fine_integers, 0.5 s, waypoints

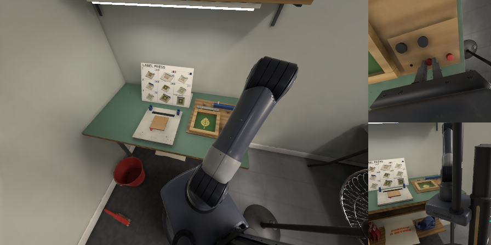R 255 -368 34, 0 0 -100, -62 -78 0, 15. Base. Camera 8 119 729, 56 -27 -79, -44 -90 0
25548,-36778,3412,29634,-10361,56,1495,0,0,0

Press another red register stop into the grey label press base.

25778,-36349,6110,29623,-10356,83,0,16,1,0
